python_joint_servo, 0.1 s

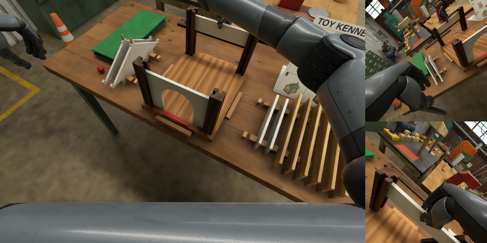R joints 74 31 -62 60 42 -77 69, 780 -147 222, 0 -2 -100, 91 -41 0, 3, tips 16 36 123, 24 57 124, 6 56 124, -13 54 121. L joints -7 74 28 125 87 -79 3, 477 382 310, 0 0 -100, -91 42 0, 22, tips 17 -27 124, 25 -66 125, 6 -66 124, -14 -66 121. Torso joints 698. Base. Head 0 60. Camera 117 0 616, 50 0 -87, 0 -100 0
right.servo_j([1.291, 0.542, -1.090, 1.049, 0.741, -1.336, 1.206])
right.gripper.move(0.003)
right.move_thumb(0.016, 0.036, 0.123)
right.move_index(0.024, 0.057, 0.124)
right.move_middle(0.006, 0.056, 0.124)
right.move_ring(-0.013, 0.054, 0.121)
left.servo_j([-0.122, 1.297, 0.486, 2.190, 1.511, -1.375, 0.058])
left.gripper.move(0.022)
left.move_thumb(0.017, -0.027, 0.124)
left.move_index(0.025, -0.066, 0.125)
left.move_middle(0.006, -0.066, 0.124)
left.move_ring(-0.014, -0.066, 0.121)
torso.move(0.698)
base.move(0.000, 0.000, 0.000)
head.move(0.001, 1.049)

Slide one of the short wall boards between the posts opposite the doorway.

right.servo_j([1.242, 0.515, -1.109, 1.020, 0.702, -1.280, 1.231])
right.gripper.move(0.000)
right.move_thumb(0.025, 0.075, 0.102)
right.move_index(0.022, 0.031, 0.110)
right.move_middle(0.006, 0.042, 0.117)
right.move_ring(-0.013, 0.049, 0.119)
left.servo_j([-0.123, 1.297, 0.487, 2.190, 1.511, -1.376, 0.058])
left.move_index(0.026, -0.066, 0.125)
left.move_ring(-0.015, -0.066, 0.121)
